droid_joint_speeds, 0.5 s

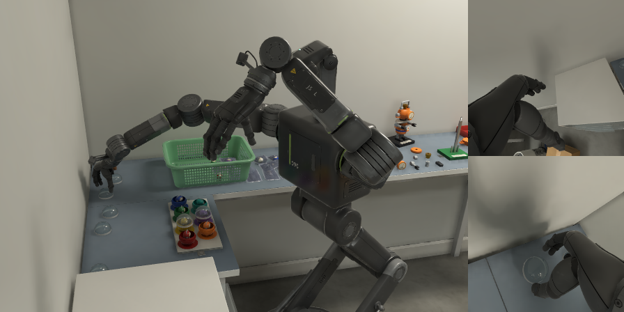R joints 94 58 -118 54 -112 60 -94, 536 -644 43, 0 0 -100, 25 -97 -1, 65, tips 15 6 124, 24 87 125, 6 86 125, -10 40 66, -22 39 59. L joints 128 37 -73 81 86 -105 44, 484 198 517, 0 0 -100, -100 0 0, 96, tips 15 12 123, 21 -106 124, 4 -106 125, -13 -107 122, -28 -104 102. Torso joints 273. Base. Camera 1013 1034 952, -49 -76 -42, -84 54 0

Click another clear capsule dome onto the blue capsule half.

[-0.09, -0.03, 0.00, -0.06, 0.01, -0.07, 0.03, 0.49, 0.000, 0.006, 0.000, 0.000, -0.014, 0.000, 0.000, -0.009, 0.001, 0.000, 0.000, 0.000, 0.000, 0.000, 0.000, 0.00, 0.00, 0.00, 0.00, 0.00, 0.00, 0.00, 0.00, 0.000, 0.000, 0.000, 0.000, 0.000, 0.000, 0.000, 0.000, 0.000, 0.000, 0.000, 0.000, 0.000, 0.000, 0.000, 0.000, 0.000, 0.000, 0.000]
